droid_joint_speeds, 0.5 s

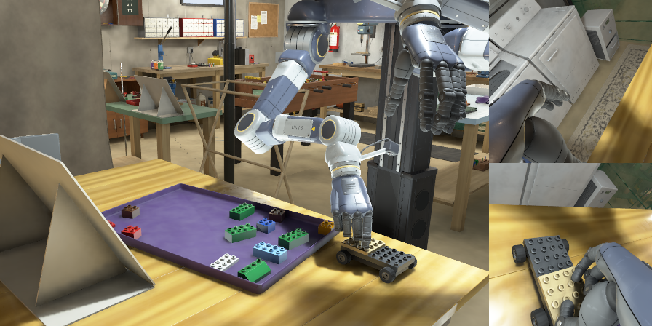R joints -19 44 -70 81 24 -63 41, 311 251 1006, -11 8 -99, 61 80 0, 16, tips 17 26 106, 17 68 108, 6 45 63, -10 43 56, -22 42 51. L joints 82 97 -64 116 69 -108 96, 405 402 1299, 15 -7 -99, -39 -92 1, 96, tips 15 12 123, 21 -106 124, 4 -106 125, -13 -107 122, -28 -104 102. Torso joints 751. Base. Camera 1008 854 1426, -54 -80 -27, -83 56 1

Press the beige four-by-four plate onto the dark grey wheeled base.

[-0.01, 0.03, 0.02, 0.03, 0.02, -0.04, 0.00, 0.81, -0.001, -0.017, 0.004, -0.002, 0.019, 0.005, 0.000, 0.000, 0.000, 0.000, 0.000, 0.000, 0.000, 0.000, 0.000, 0.00, 0.00, 0.00, 0.00, 0.00, 0.00, 0.00, 0.00, 0.000, 0.000, 0.000, 0.000, 0.000, 0.000, 0.000, 0.000, 0.000, 0.000, 0.000, 0.000, 0.000, 0.000, 0.000, 0.000, 0.000, 0.000, 0.000]
